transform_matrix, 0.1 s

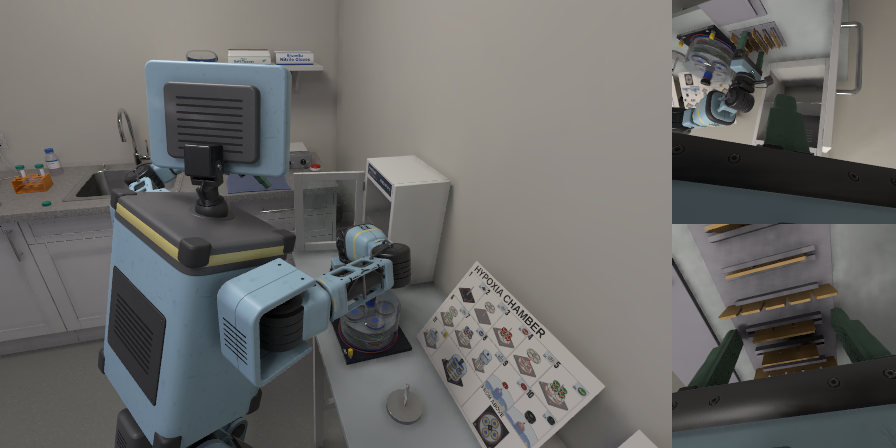R 518 -27 27, 0 1 -100, 84 -54 0, 94. L 466 323 331, 30 -62 -72, 90 43 0, 0. Base. Camera -279 -670 850, 66 58 -49, 67 -74 2
right matrix: 0.541 0.841 0.000 0.518 0.841 -0.541 0.008 -0.027 0.007 -0.004 -1.000 0.027; gripper: 0.094
left matrix: -0.309 0.903 0.299 0.466 0.652 0.429 -0.625 0.323 -0.692 0.002 -0.722 0.331; gripper: 0.000
base: 0.000 0.000 0.000

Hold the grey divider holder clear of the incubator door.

right matrix: 0.541 0.841 0.002 0.518 0.841 -0.541 0.010 -0.027 0.009 -0.004 -1.000 0.019
left matrix: -0.308 0.903 0.298 0.466 0.652 0.429 -0.625 0.323 -0.692 0.002 -0.721 0.331
